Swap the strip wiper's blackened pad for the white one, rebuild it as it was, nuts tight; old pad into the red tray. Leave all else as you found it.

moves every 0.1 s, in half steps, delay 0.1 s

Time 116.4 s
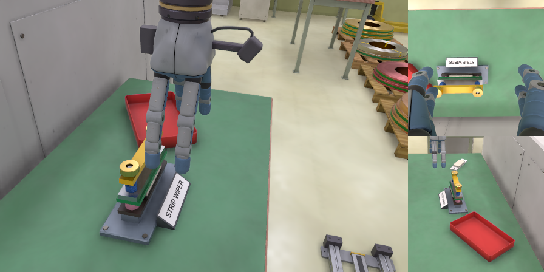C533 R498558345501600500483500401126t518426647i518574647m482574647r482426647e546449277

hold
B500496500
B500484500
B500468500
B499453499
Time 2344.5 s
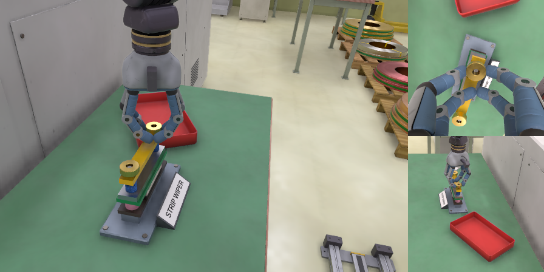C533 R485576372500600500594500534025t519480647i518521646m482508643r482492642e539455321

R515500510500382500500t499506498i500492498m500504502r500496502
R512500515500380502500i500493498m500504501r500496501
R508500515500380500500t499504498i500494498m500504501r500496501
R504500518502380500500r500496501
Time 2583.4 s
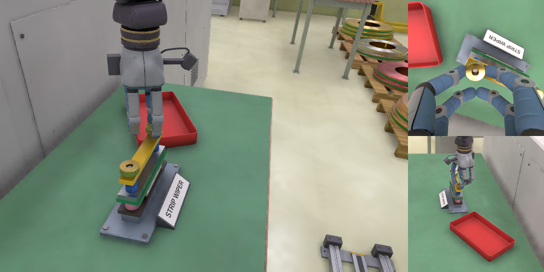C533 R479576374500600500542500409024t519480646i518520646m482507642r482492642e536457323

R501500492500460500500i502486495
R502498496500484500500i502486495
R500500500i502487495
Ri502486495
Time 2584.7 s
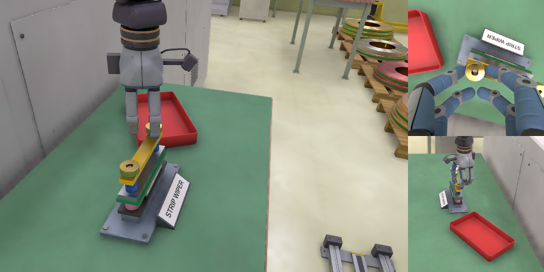C533 R479576375500600500510500400029t519477647i518522646m482509642r482491642e535458323

R506500517500616500500t500497500i500504500m500515503r500486503
R510502515500616500500m500510502r500490502
R514500513500616498500m500506501
R515500510498616500500r500496501
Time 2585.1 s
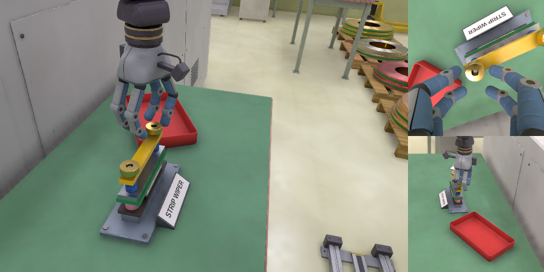C533 R480576379500600500435500424041t519471647i518528646m482524646r482476645e536458325

R515500506498616500500
R516500502498616500500m500501500
R518502500498616498500
R518500498500616500500
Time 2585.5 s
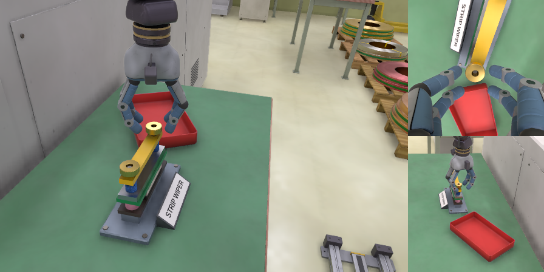C533 R484576380500600500400500506040t519471647i518528646m482527646r482472646e538458326

R515500494500616500500
R515500490500616500500
R511500487498616500500
R508500485498616500500
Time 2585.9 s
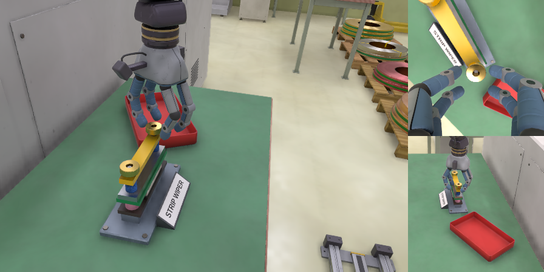C533 R487576379500600500436500577040t519471647i518528646m482527646r482472646e540456324

R506500483498616500500
R502500482500616498500
R498500482500616498500
R496502482498616500500
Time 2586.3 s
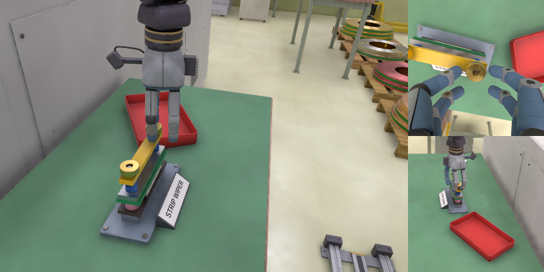C533 R488576375500600500511500599040t519471647i518528646m482527646r482472646e540455322

R492500485498616500500
R488500487500616500500
R485500490500616500500
R485500492498616500500
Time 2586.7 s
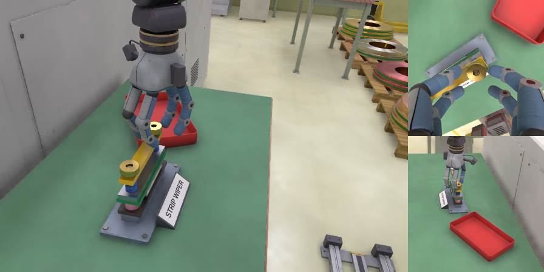C533 R486576372500600500580500560040t519471647i518528646m482527646r482472646e539455321

R483500496498616500500
R484500498500616500500
R482500502500616500500
R484500504498608500500
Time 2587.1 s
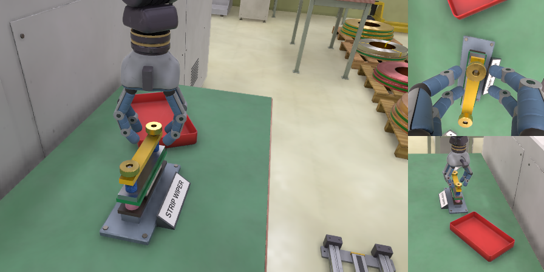C533 R483576371500600501599500483040t519471647i518528646m482527646r482472646e538456321

R490500503498570500500
R496500500500530500500
hold
hold
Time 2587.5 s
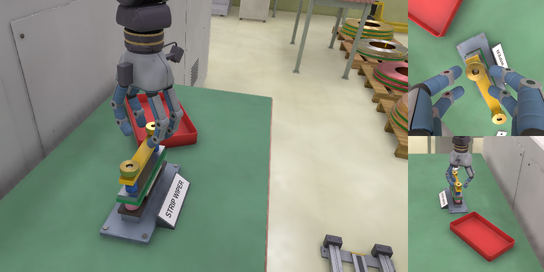C533 R481576372500600500583501444040t519471647i518528646m482527646r482472646e537456321

Rt500502500i500499500m500499500r500501500
Rt500505500i500495500m500496500r500505500
Rt500508500i500492500m500492500r500508500
Rt500505500i500496500m500496500r500504500
Rt500505500i500496500m500496500r500505500
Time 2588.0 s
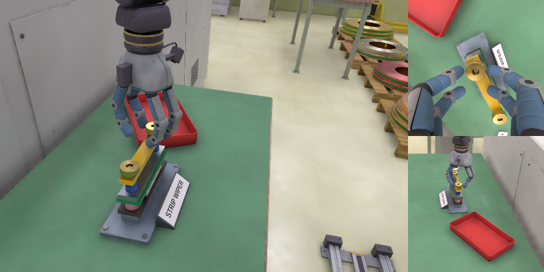C533 R481576372500600500583501444030t519477647i518523646m482523646r482477646e537456321

Rt500501500i500499500m500500501r500501500
Rt500505498i500493498m500494498r500507498
Rt500509497i500487496m500488496r500512496
R500500500500498500500t500512495i500483494m500484494r500515494
R502500500500490500500t500511496m500489496r500511496
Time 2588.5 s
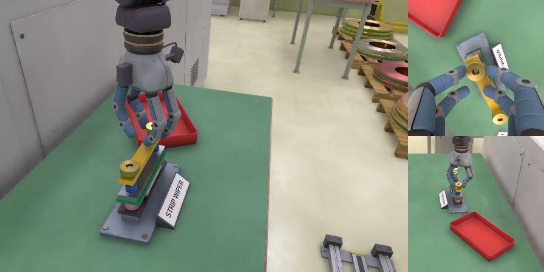C533 R481576372500600500583501445025t519479646i518521646m482514644r482486644e537456321

R504500500500478500500t500513496i500483494m500492498r500507498
R506498497500460500500m500497499
R510498497500440500500
R514500498500414500500t499512496
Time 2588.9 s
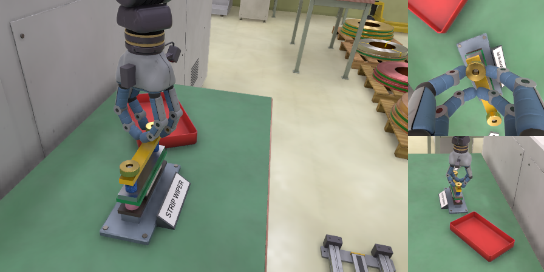C533 R482576372500600500593500463024t519480646i518520646m482507642r482493642e537456321

R516500498502394500500t499511496i500485495m500499500r500501500
R516500500502382500500t499510496m500500501r500500501
R518500502502380500500t499510497i500487496m500501501r500499501
R515500510500380500500t499508498i500488497m500502501r500498501
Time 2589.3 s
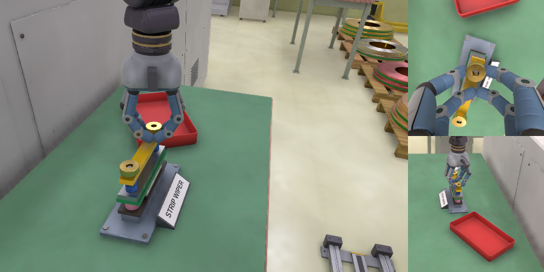C533 R484576371500600500597500524024t519480646i518520646m482507642r482493642e539455321

R514498513500382500500t499509497i500487496m500501500r500499500
R510500515500382500500t499507497i500488496m500502500r500498500
R508500515502380500500t499506498i500490497m500503501r500497501
R504500518502380500500t499505499i501492498m500505502r500495502
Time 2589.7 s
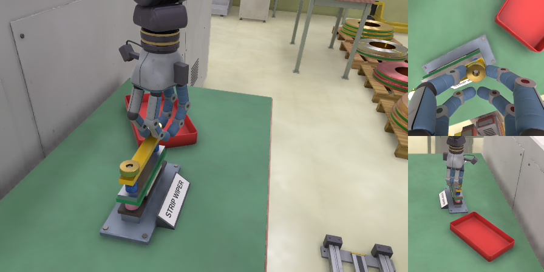C533 R487576374500600500539500592024t519480646i518521646m482509643r482491643e540455322

R500498518500382502500t500506498i501491497m500503501r500497501
R498500516500382500500t500508497i501488496m500499499r500501499
R494500517502380500500t500505498i500492498m500501500r500498500
R489500513502380500500t499506498i500491497r500499500
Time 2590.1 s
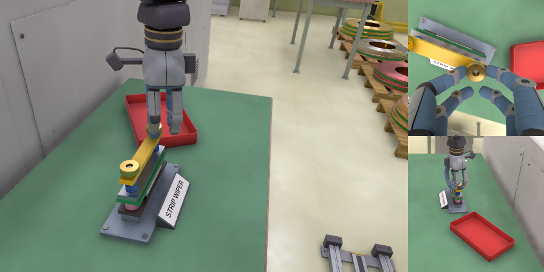C533 R487576377500600500468500595025t519480647i518521646m482512644r482488644e540456324

R489500513500382500500t499508498i501488497m500498500r500502500
R485500510500382500500t499505499i501492498m500501501r500499501
R483500508502380500500t499506498i501491497m500500501r500500501
R482500502502380500500t499506498i501493498m500502501r500498501
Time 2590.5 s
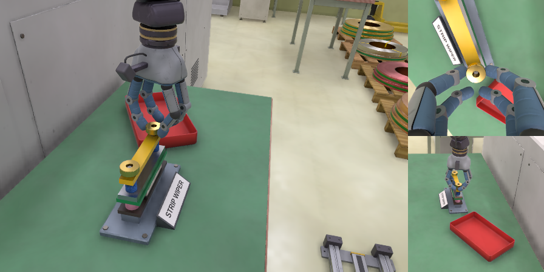C533 R485576380500600500405500531025t519480647i518520647m482512644r482489644e538458326

R482500498500382500500t500505498i501493498m500502500r500498500
R482500498500382502500t500506498i501493498m500501500r500499500
R483500492500382502500t500505498i501495498m500502500r500498500
R485498490502380502500t499507498i501493498m500499500r500501500
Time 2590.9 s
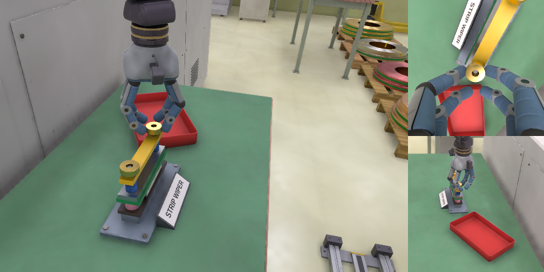C533 R481576379500600500413500451025t519479647i518520646m482514645r482487645e536458326

R486500487502380500500t499508497i501491497m500497499r500503499
R492500483502382500500t499507498i501493498m500499500r500501500
R494500483500382500500t499508497i501491497m500498499r500502499
R500498482500382500500t500506498i501493498m500501500r500499500
